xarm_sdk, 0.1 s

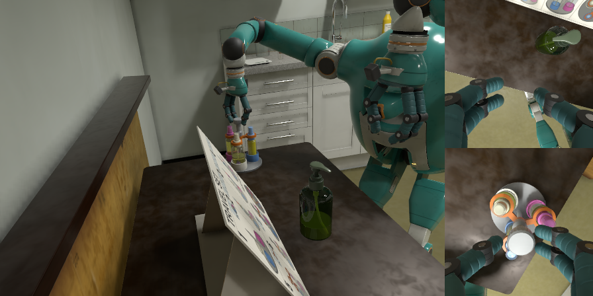R 403 -393 173, 1 -2 -100, -8 -100 2, 37, tips 0 -28 145, 12 27 147, -12 27 147. L 513 149 280, 9 -8 -99, -33 -94 5, 35, tips 0 27 145, 12 -26 146, -12 -25 146. Base. Camera 1116 398 527, -57 -72 -39, -75 65 -11
right.set_servo_cartesian([403.5, -393.5, 172.6, 179.1, -0.7, -4.8])
right.set_gripper_position(252)
right.move_thumb(0.0, -27.6, 145.0)
right.move_index(11.5, 26.9, 146.9)
right.move_middle(-11.5, 26.9, 146.5)
left.set_servo_cartesian([513.0, 148.8, 280.1, 177.2, -6.1, -18.8])
left.set_gripper_position(237)
left.move_thumb(0.0, 26.6, 145.2)
left.move_index(11.5, -25.9, 146.5)
left.move_middle(-11.5, -25.5, 146.2)
base.move(0.0, 0.0, 0.0)

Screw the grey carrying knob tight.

right.set_servo_cartesian([403.5, -393.5, 173.7, 179.0, -0.2, 24.7])
right.set_gripper_position(253)
right.move_thumb(0.0, -27.9, 145.0)
right.move_index(11.5, 27.2, 146.9)
right.move_middle(-11.5, 26.5, 146.8)
left.set_servo_cartesian([513.0, 148.7, 279.9, 177.2, -6.1, -18.8])
left.set_gripper_position(241)
left.move_thumb(0.0, 26.7, 145.1)
left.move_index(11.5, -26.9, 146.3)
left.move_middle(-11.5, -26.5, 146.1)
base.move(0.0, 0.1, 0.0)
